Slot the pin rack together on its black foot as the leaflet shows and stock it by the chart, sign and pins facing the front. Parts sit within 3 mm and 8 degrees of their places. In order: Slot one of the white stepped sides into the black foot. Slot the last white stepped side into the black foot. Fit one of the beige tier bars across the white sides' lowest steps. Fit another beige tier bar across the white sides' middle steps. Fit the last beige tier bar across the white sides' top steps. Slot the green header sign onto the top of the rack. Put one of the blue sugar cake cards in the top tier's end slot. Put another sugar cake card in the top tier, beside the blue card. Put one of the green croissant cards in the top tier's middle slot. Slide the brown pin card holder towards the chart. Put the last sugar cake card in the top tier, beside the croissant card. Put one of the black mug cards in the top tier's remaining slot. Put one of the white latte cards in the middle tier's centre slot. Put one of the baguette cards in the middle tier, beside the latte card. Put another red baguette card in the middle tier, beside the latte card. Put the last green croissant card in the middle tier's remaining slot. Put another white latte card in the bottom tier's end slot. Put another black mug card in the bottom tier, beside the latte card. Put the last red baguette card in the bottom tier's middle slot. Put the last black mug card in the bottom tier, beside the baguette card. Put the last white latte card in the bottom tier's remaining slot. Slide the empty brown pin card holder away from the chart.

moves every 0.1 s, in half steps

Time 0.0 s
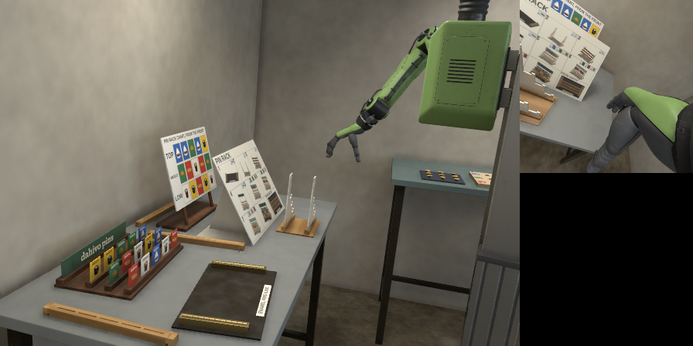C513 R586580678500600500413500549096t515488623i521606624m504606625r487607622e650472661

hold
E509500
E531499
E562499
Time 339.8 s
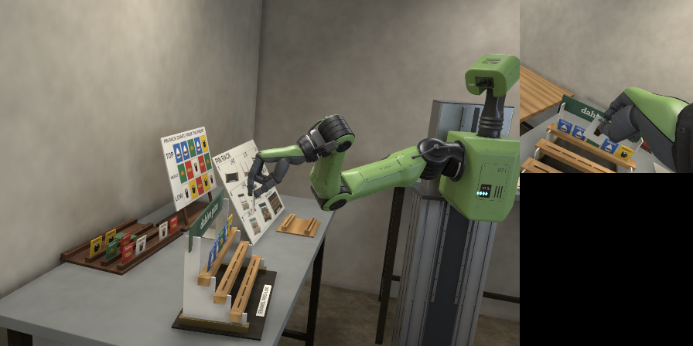C513 R504573501464592484407467516000t521548621i521560626m505535576r491533567e556583561

R472598500512506502500
R471598508512506502500
R473596512512506502500
R478584515512504502500
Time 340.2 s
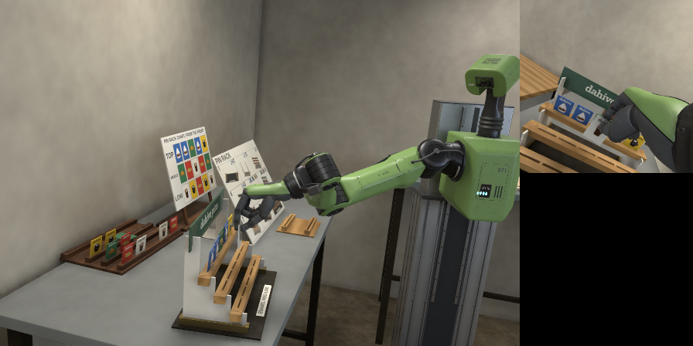C513 R497594503463593494408464517000t521548621i521560626m505535576r491533567e556589566

R483566515509504502500
R490536510504502501500
hold
hold
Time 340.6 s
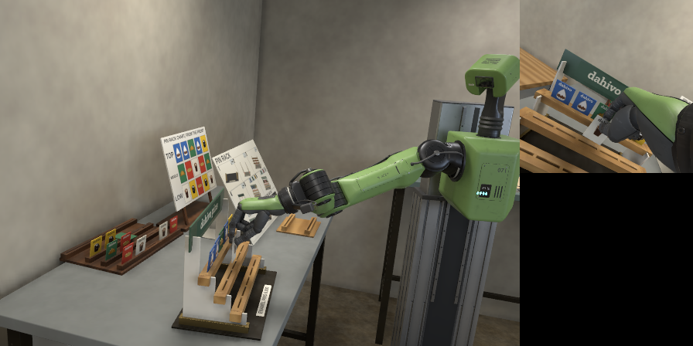C513 R495601505462592497409463517000t521548621i521560626m505535576r491533567e556592569

hold
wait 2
R502508497
R502516497498500499500
R501514498
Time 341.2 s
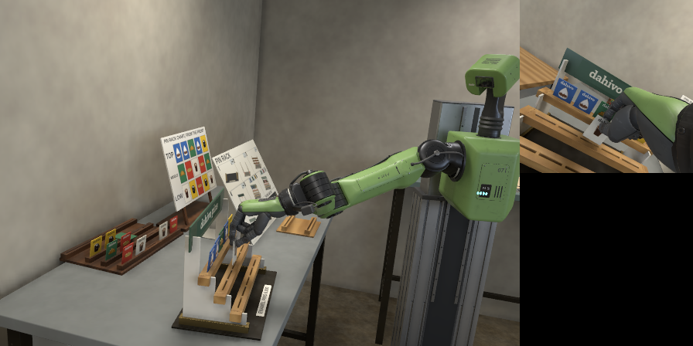C513 R496603504462593497409463517000t521548621i521560626m505535576r491533567e557592569

R500508500
R500506500
hold
R502500501
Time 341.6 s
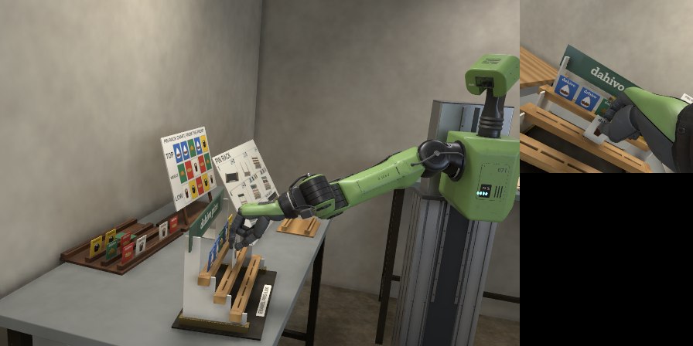C513 R495604504462593497409464518000t521548621i521560626m505535576r491533567e557593569

R503500502
R500502503
R502506501500500500500
R500508500
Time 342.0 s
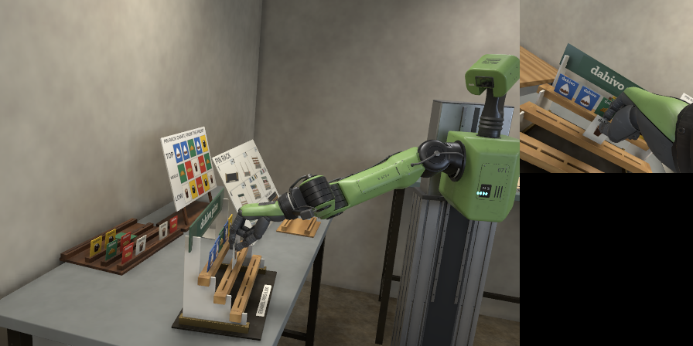C513 R496605505462593497409463518000t521548621i521560626m505535576r491533567e557593570

R501508498
R501506498
R503504500
hold
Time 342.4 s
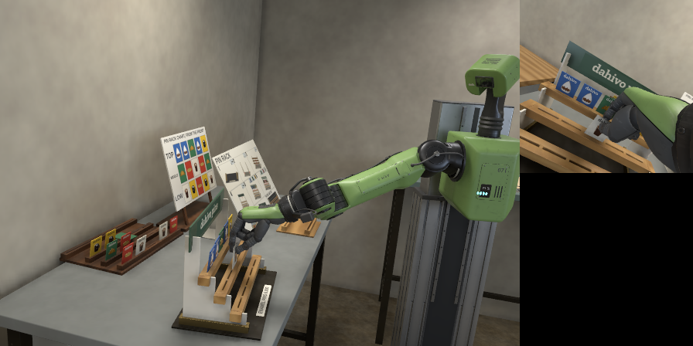C513 R496606504462593497409463518000t521548621i521560626m505535576r491533567e557594570

R500502500
hold
hold
hold
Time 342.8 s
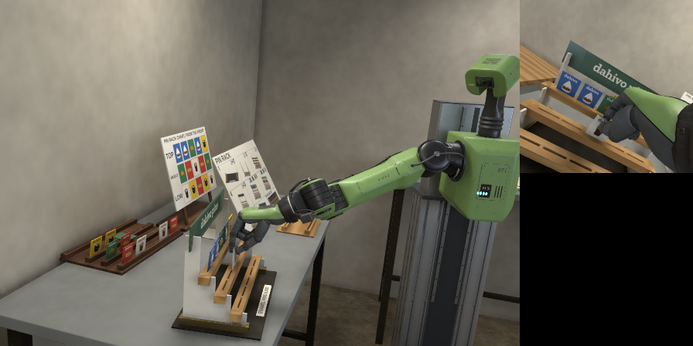C513 R496607504462593497409463518000t521548621i521560626m505535576r491533567e557594570

Rt501492503i500508500
Rt502487505
Rt502482505i499508499
Rt500495502i500504500
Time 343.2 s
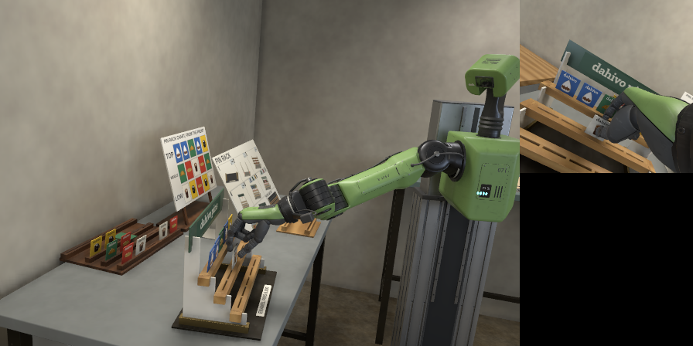C513 R496607504462593497409464518000t522536626i521568625m505535576r491533567e557594570

Rt498504499i500501500
Ri500499500
Rt498505498i500498500
Rt499502499
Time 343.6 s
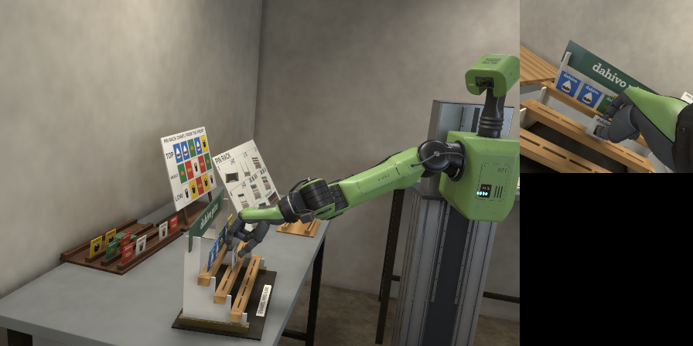C513 R496607504462593497409464518000t520540625i521568625m505535576r491533567e557594570

hold
hold
hold
hold
R501486498
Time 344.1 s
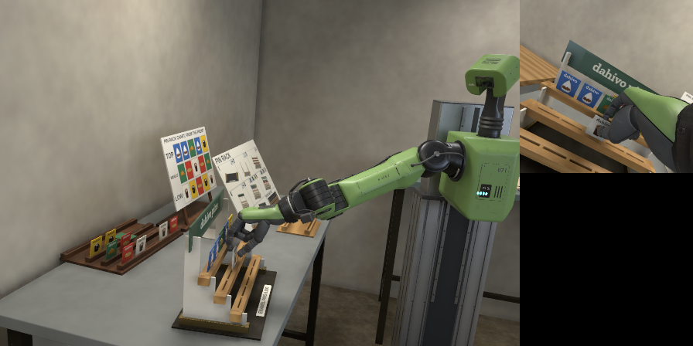C513 R496607504463593497409464518000t520541624i521567625m505535576r491533567e557594570

R500474500
R500468500
R503462500
R508448493498498499500
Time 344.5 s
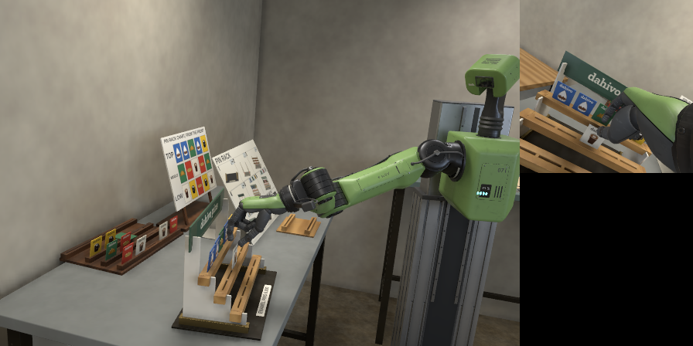C513 R496599504463593497408464518000t520541624i521567625m505535576r491533567e557591569

R514432488496496499500
R519426489496494499500
R518424494496494499500
R518424497496494499500
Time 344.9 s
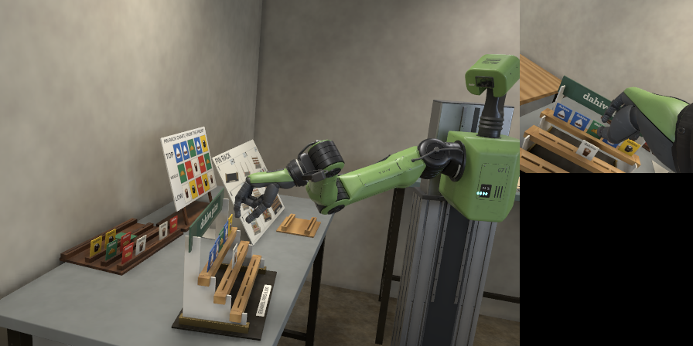C513 R500583502464593491407465515000t520541624i521567625m505535576r491533567e556587564

R518428499496494499500
R516436502496494499500
R513448503496496499500
R508472503
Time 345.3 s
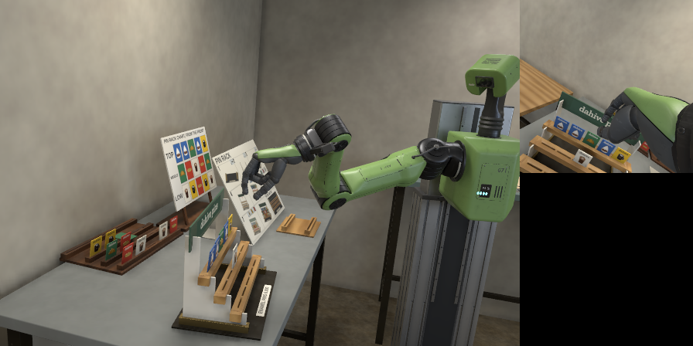C513 R503570502465593487407467512000t520541624i521567625m505535576r491533567e556582561

hold
R500500500
hold
B500500499
B503500494
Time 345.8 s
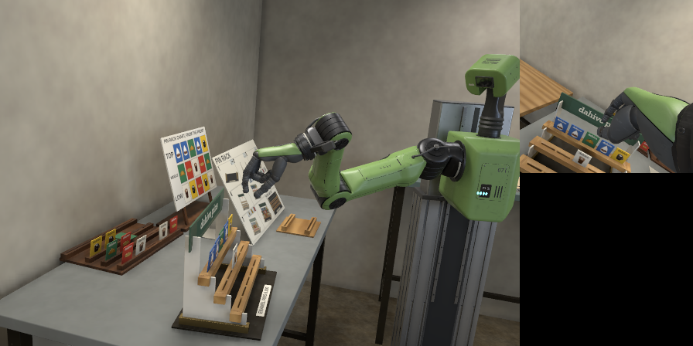C513 R503570503465593487407467513000t520541624i521567625m505535576r491533567e556582561

B510500485
B517500474
B523499463
R498500499 B529499453
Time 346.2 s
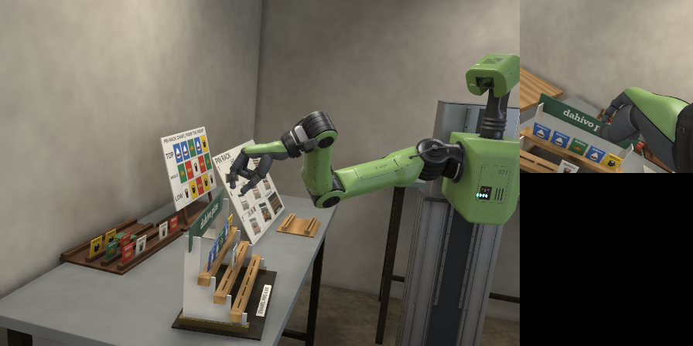C513 R493570511464593490408466521000t520541624i521567625m505535576r491533567e552582563

R498498503 B535498446
B539498438
B543497432
B546497427
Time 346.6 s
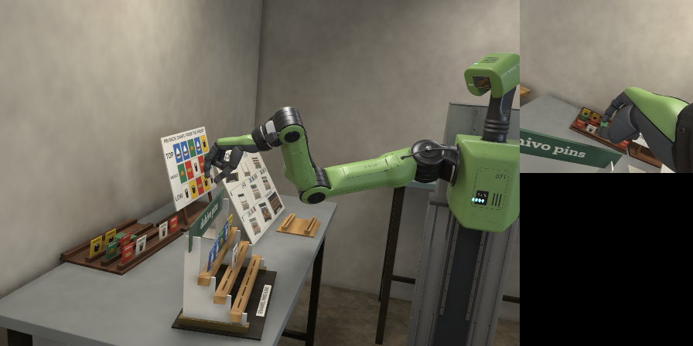C513 R476569532463593498414466539000t520541624i521567625m505535576r491533567e544582571

R499500502 B548497424
B549497422
R499500502 B549496421
B548496422
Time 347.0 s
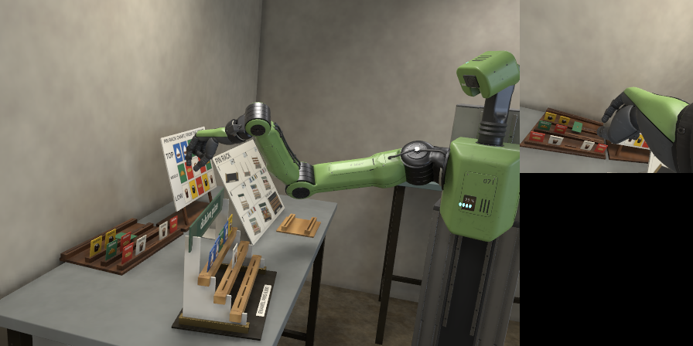C513 R461570561463593507426466558000t520541624i521567625m505535576r491533567e537582582

B546497427
B544497432
R502500498 B540497437
B535498444
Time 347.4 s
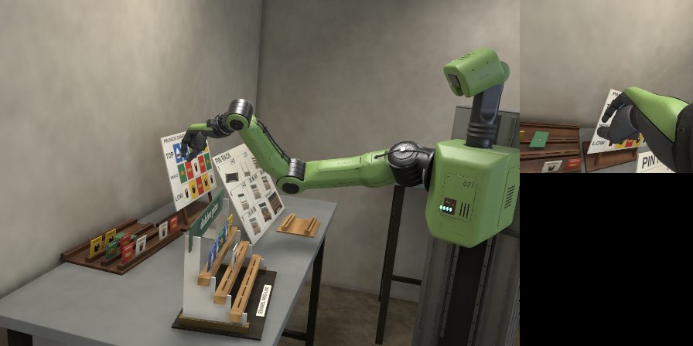C513 R453570587466593514439467572000t520541624i521567625m505535576r491533567e532582593

B529498454
B523499463
R502498500 B517499474
R502500498 B511499484
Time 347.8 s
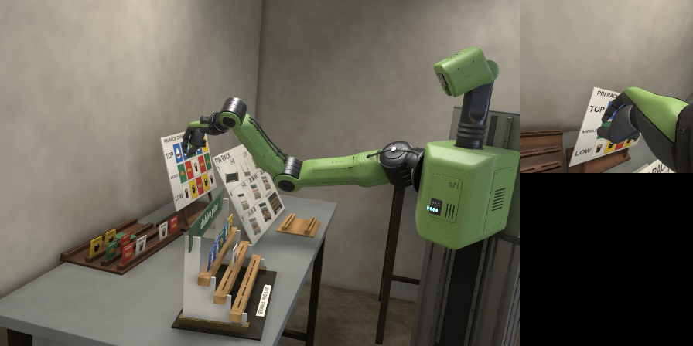C513 R451570601467593517447467578000t520541624i521567625m505535576r491533567e530582600

R501500496
hold
hold
hold
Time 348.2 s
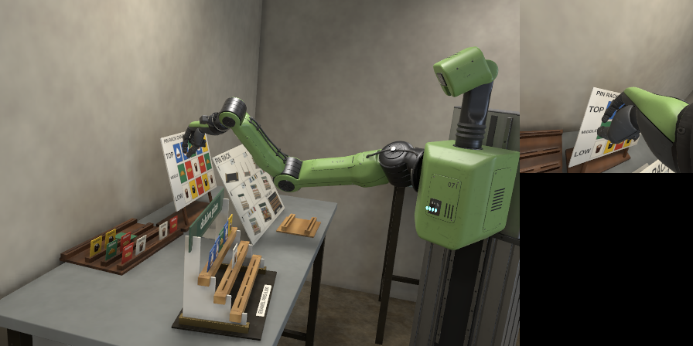C513 R451570600467593517447467578000t520541624i521567625m505535576r491533567e530582600

hold
hold
hold
hold
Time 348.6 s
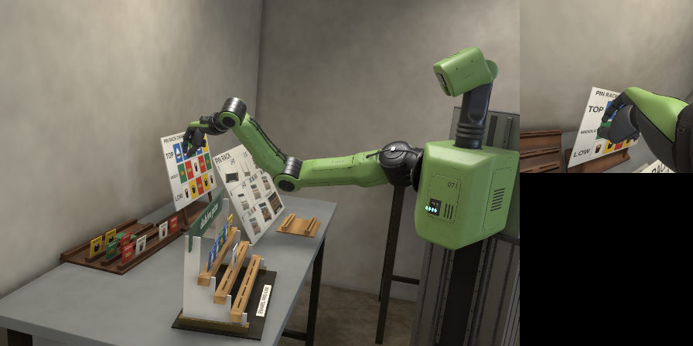C513 R451570601467593517447467578000t520541624i521567625m505535576r491533567e530582600

hold
R497502496
R485516484500494500500
R469532471498488498500
R456546459498484498500
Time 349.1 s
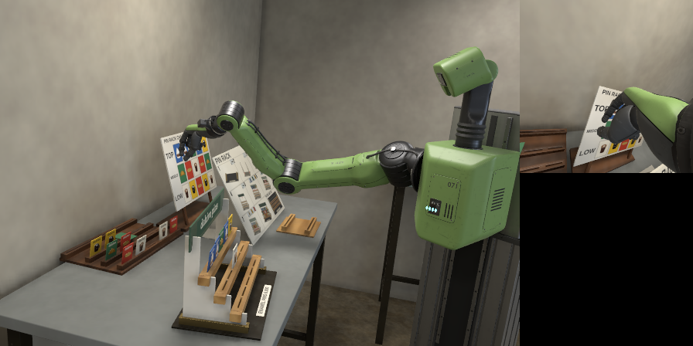C513 R448573598467593515443467576000t520541624i521567625m505535576r491533567e529584598

R451556452496480501500
R450558448496480503500
R452558445496480503500
R454558443496478503500
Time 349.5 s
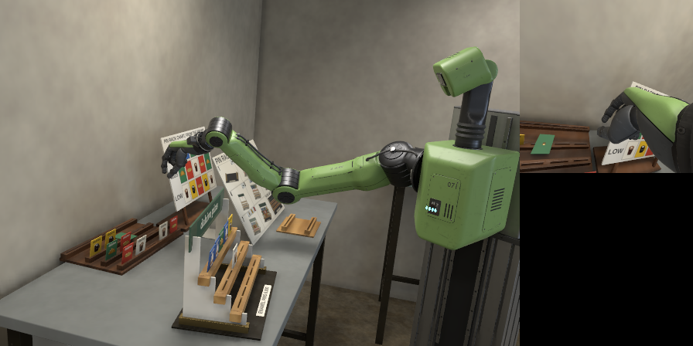C513 R437586587465593508433469567000t520541624i521567625m505535576r491533567e528590591

R453558441496478503500
R455558441495480505500
R459558440495480505500
R461558438495480507500
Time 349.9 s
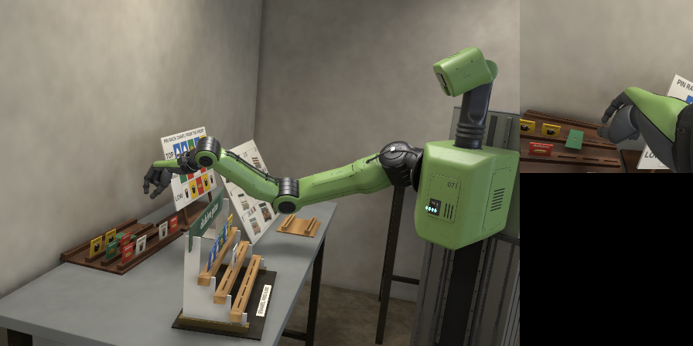C513 R428599574462592499424469557000t520541624i521567625m505535576r491533567e528595583

R462556435495480507500
R464558435495480507500
R467556437493480509500
R474550444495484507500
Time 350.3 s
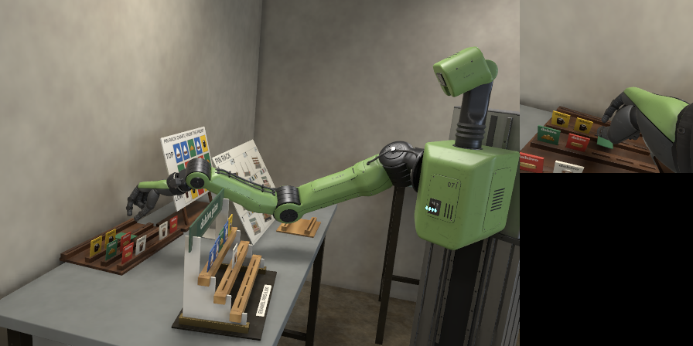C513 R420611559458590489418467546000t520541624i521567625m505535576r491533567e528600575

R482538454495486505500
R489520473497492505500
hold
hold
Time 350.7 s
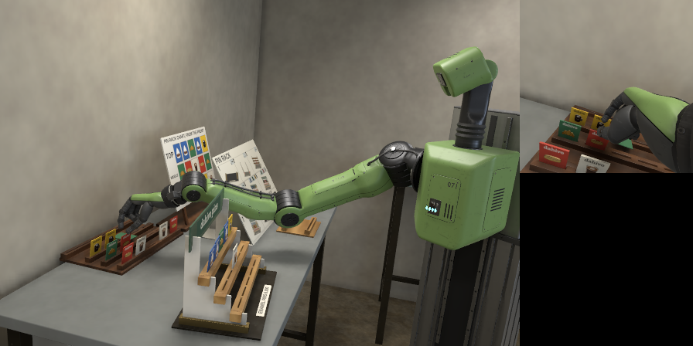C513 R417616553457589485416466542000t520541624i521567625m505535576r491533567e528601571

hold
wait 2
R502506500
R502514498
R501516496
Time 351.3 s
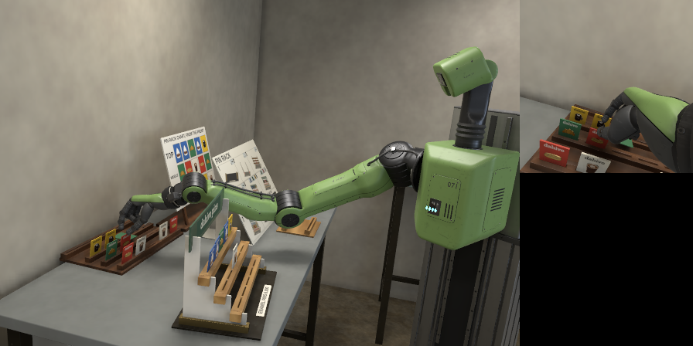C513 R417618553457589484416466541000t520541624i521567625m505535576r491533567e529601571

R502514498
R502512500500500500500
R500514500
R498516500
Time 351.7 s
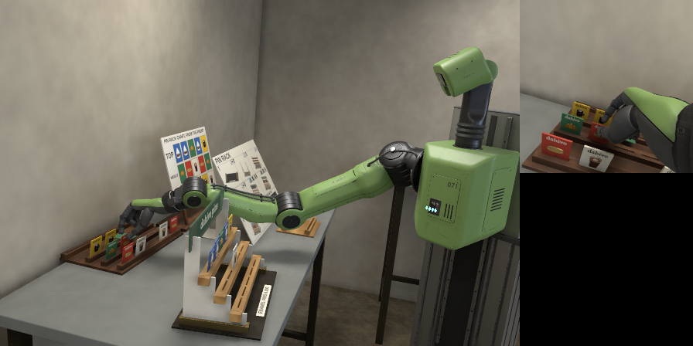C513 R417621553457589484415466541000t520541624i521567625m505535576r491533567e529602571

R496516501500500500500
R496510501
R498502500500500500500
hold
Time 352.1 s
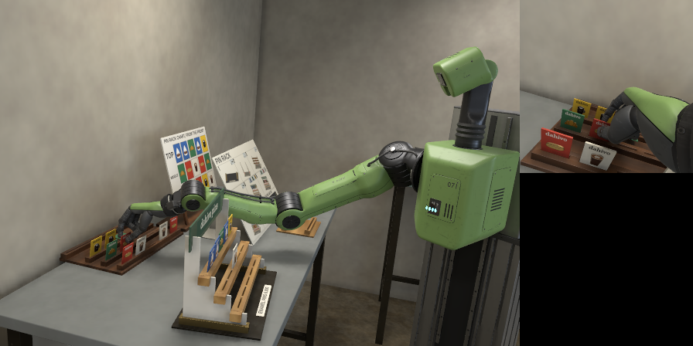C513 R417623553457589484415467541000t520541624i521567625m505535576r491533567e529602571

hold
Rt501508497i500492500
hold
hold
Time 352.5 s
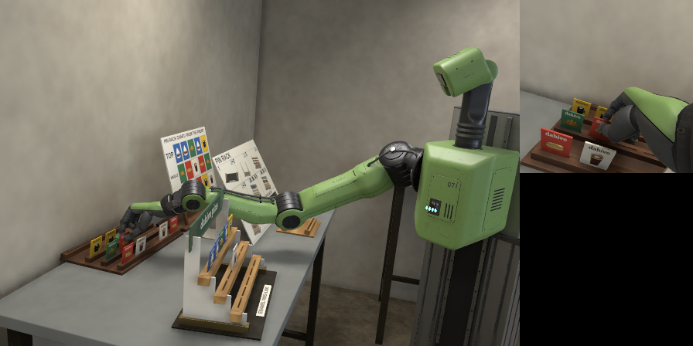C513 R417623553457589484415467541000t521546622i521561626m505535576r491533567e529602571

hold
Rt500504498i500497499
Rt500505498i500495499
Rt500506498i501494499
Rt500507497i500493498
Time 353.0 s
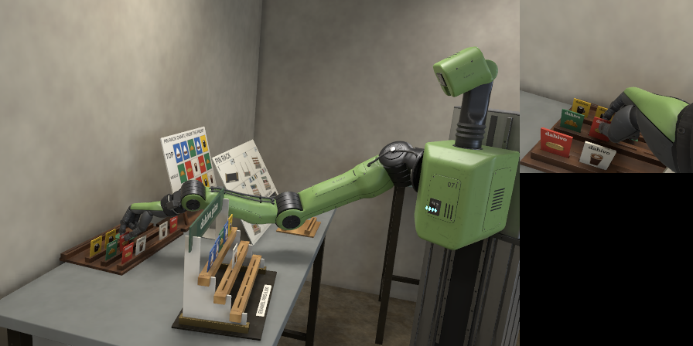C513 R417623553457589484415467541000t521548621i521560626m505535576r491533567e529602571

hold
Rt500508496i499493497
hold
hold
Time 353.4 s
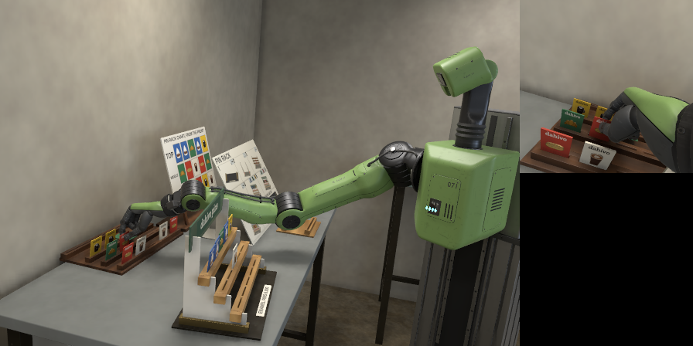C513 R417623553457589484415467541000t521549621i521560625m505535576r491533567e529602571

hold
hold
R500500498
R499498496
hold
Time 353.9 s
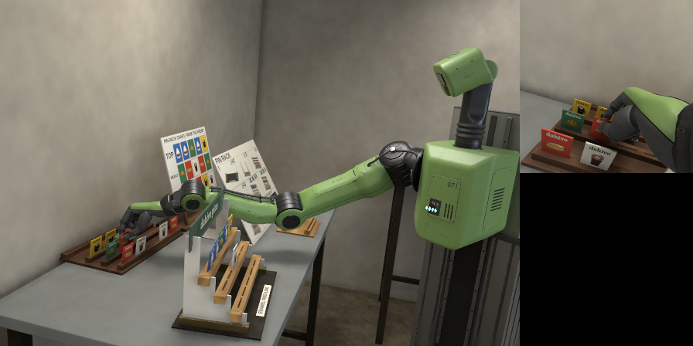C513 R417623553457589483415467541000t521549621i521560625m505535576r491533567e529602570

hold
hold
R500492500
R500482500
R500472500
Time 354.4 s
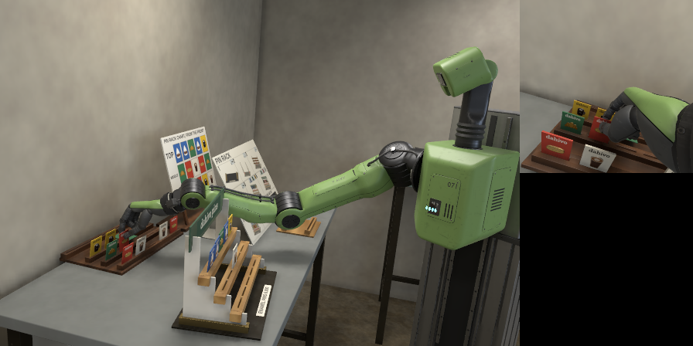C513 R417621553457589484415467541000t521549621i521560625m505535576r491533567e529602570

R500464500
R500442498502502500500
R502418500
R513412502502504500500
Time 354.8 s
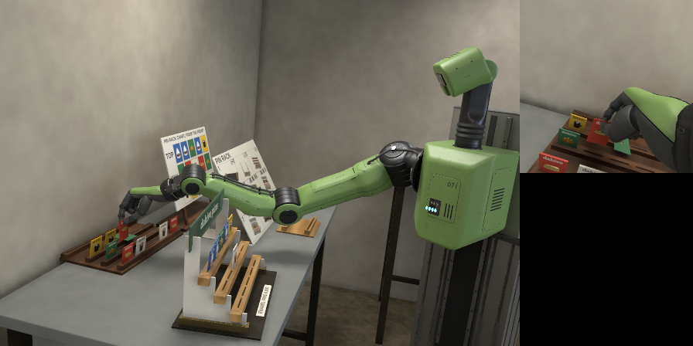C513 R417609553457589485416466542000t520550620i521561626m505535576r491533567e527598570

R528420507502506498500
R546440510503508495500
R563460513505510495500
R571472514505512495500
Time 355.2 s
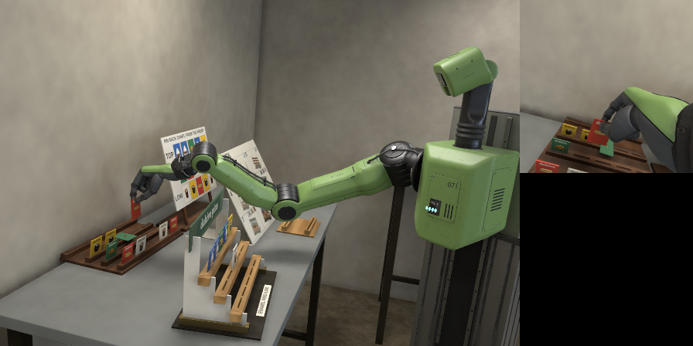C513 R426596555458590490418467546000t520550620i521561626m505535576r491533567e527597574

R575472513503512495500
R579470513503512495500
R583470512504512497500
R585470512504514499500
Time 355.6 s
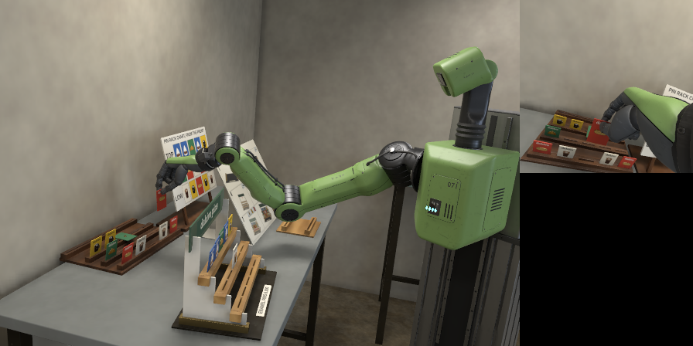C513 R443589558459591496422467553000t520550620i521561626m505535576r491533567e530600582

R585470512502514500500
R575474509502512500500
R560480508502508500500
R535492504
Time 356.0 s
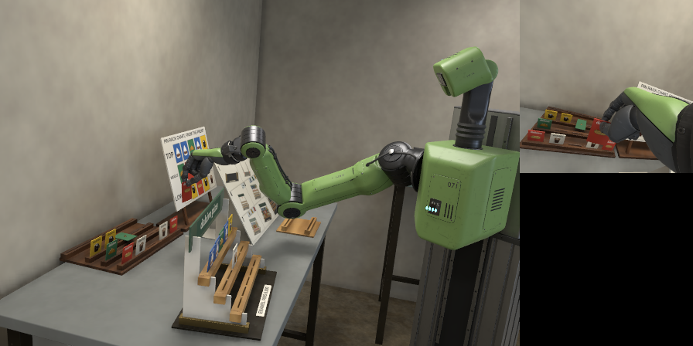C513 R459583561458591501427465558000t520550620i521561626m505535576r491533567e532600588

hold
R500500500
hold
B500500500
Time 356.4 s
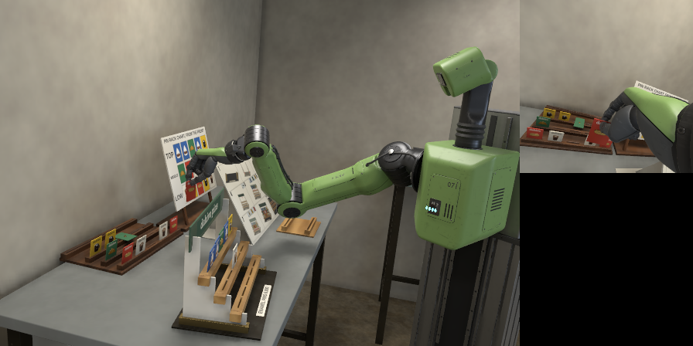C513 R461583561458591501427465559000t520550620i521561626m505535576r491533567e532600588

R500500500500500500500 B494500501
B483500504
R504498501 B471500502
B461501497
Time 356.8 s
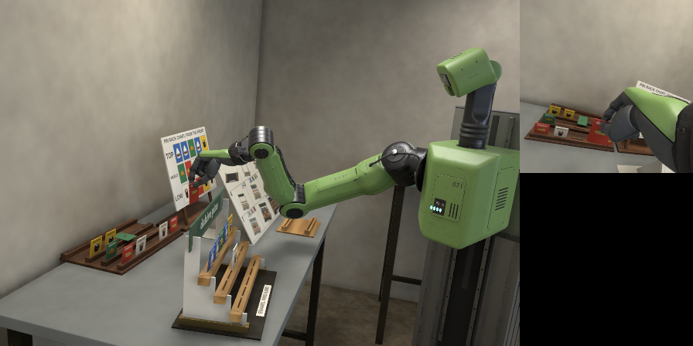C513 R465584559458591500425466556000t520550620i521561626m505535576r491533567e536600589

B451501498
B444501503
B439501505
B436501507
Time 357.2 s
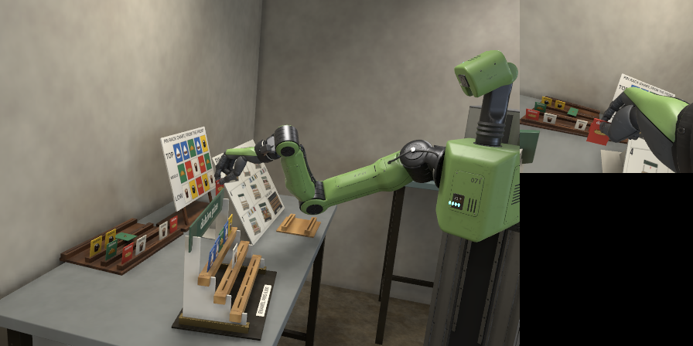C513 R483583571458591499424465555000t520550620i521561626m505535576r491533567e553600602

B436501509
B438502510
B442502510
B448502511
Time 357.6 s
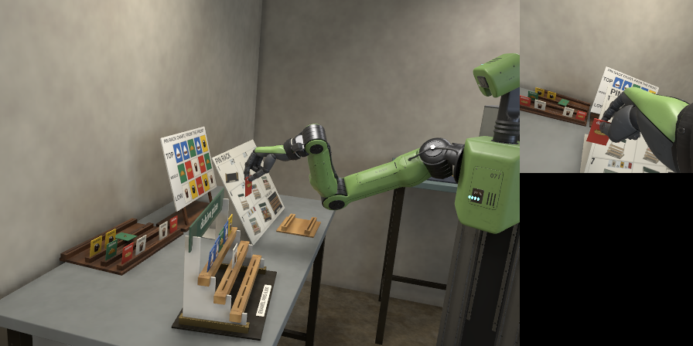C513 R503583584458591498422465552000t520550620i521561626m505535576r491533567e572600617

B457501511
B468502510
B479502507
hold
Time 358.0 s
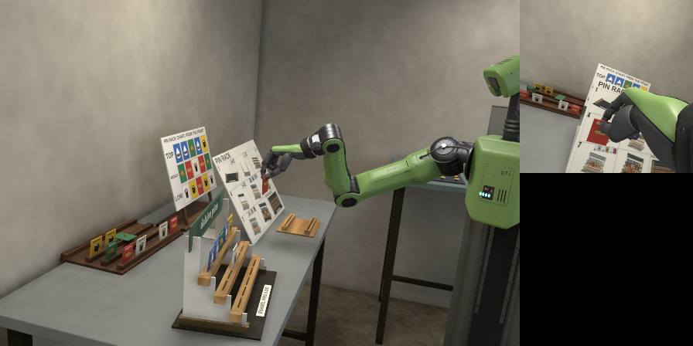C513 R514583590458591497421465551000t520550620i521561626m505535576r491533567e582600625

B505502510
B519502519
B533502530
B545503538
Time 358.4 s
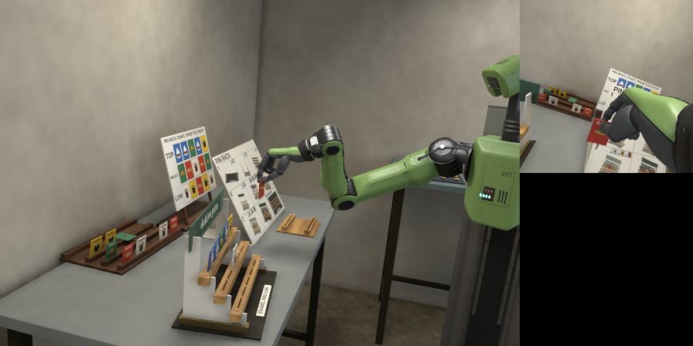C513 R509583573458591494418465546000t520550620i521561626m505535576r491533567e575600612

R498502494 B554503547
B559504552
B560504555
B558504554
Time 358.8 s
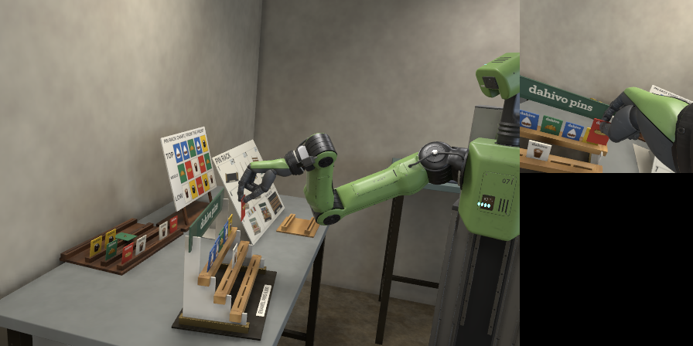C513 R498583523460591487411466531000t520550620i521561626m505535576r491533567e556600572

R502498500 B552503548
B543502539
B532502527
R503496505 B518501514
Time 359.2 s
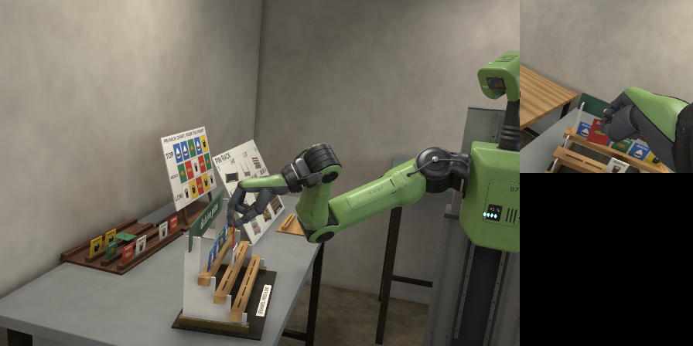C513 R495583482462591482408466519000t520550620i521561626m505535576r491533567e546600539

R502496507
hold
hold
hold
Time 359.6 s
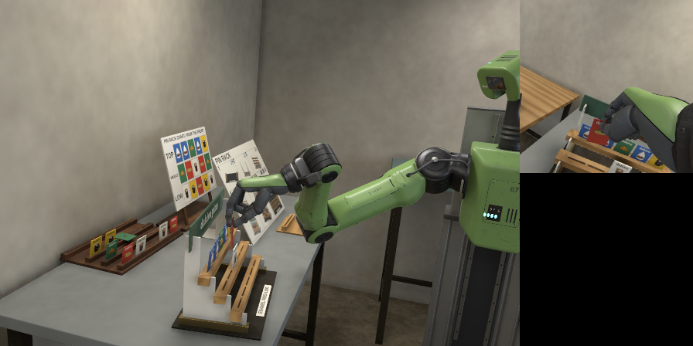C513 R494583483462591482408465520000t520550620i521561626m505535576r491533567e546600539

R500502494
hold
hold
hold
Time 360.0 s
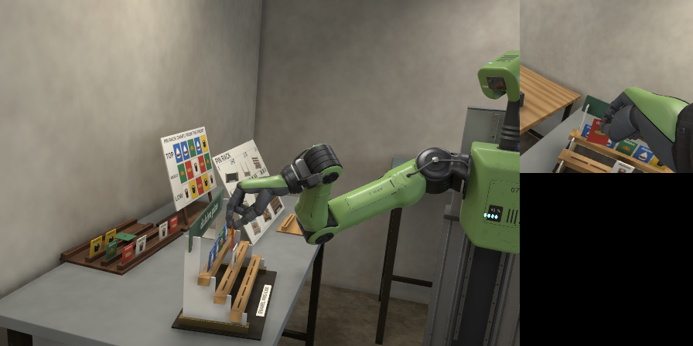C513 R495583481462591482408465519000t520550620i521561626m505535576r491533567e546600538

hold
hold
R498524512500506500500
R497552524500512500500
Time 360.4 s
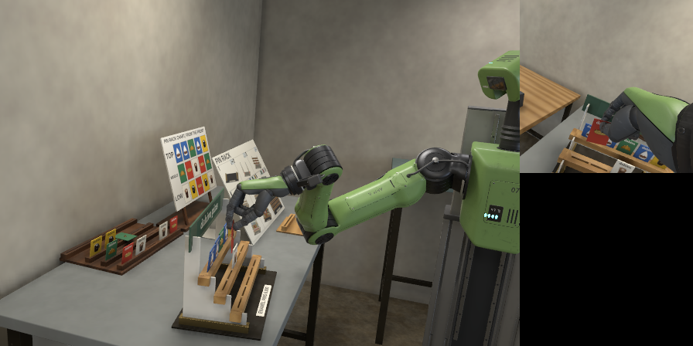C513 R494585482462591483408465521000t520550620i521561626m505535576r491533567e546600539

R497568530503514499500
R496568532503514499500
R498558527500512500500
R500544519
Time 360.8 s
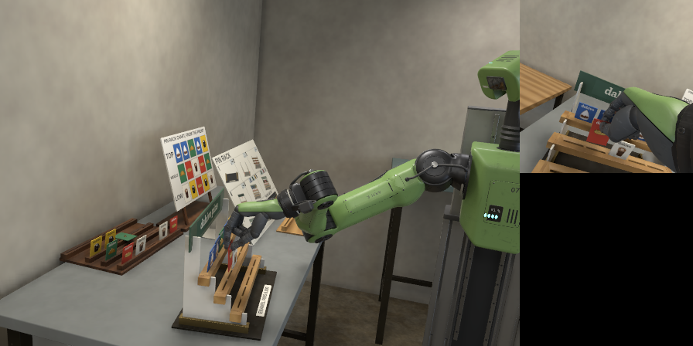C513 R494599489461591487411466529000t520550620i521561626m505535576r491533567e547603550

R501526509500502500500
R501514503
R500506500
R500504500
